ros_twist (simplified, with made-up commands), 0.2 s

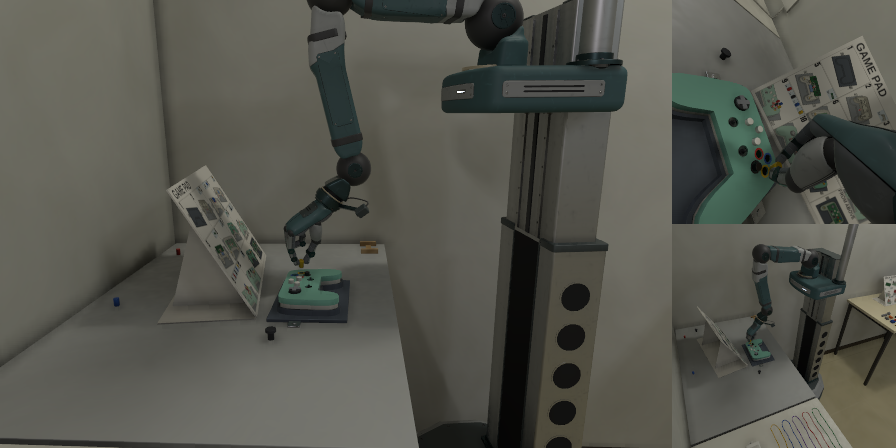R 470 -4 856, 8 -24 -97, 95 30 0, 1, tips 15 36 124, 16 58 125, 7 45 63. Base. Camera 450 1022 1178, -6 -97 -23, -100 6 -1

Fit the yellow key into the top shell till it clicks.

twist: {linear: {x: 0.000, y: -0.004, z: -0.020}, angular: {x: 0.00, y: 0.00, z: 0.00}}
gripper: {position: 0.001}
thumb: {thumb_x: 0.000, thumb_y: 0.000, thumb_z: 0.000}
index: {index_x: 0.000, index_y: 0.000, index_z: 0.000}
middle: {middle_x: 0.000, middle_y: 0.000, middle_z: 0.000}
cmd_vel: {linear: {x: 0.000, y: 0.000}, angular: {z: 0.00}}
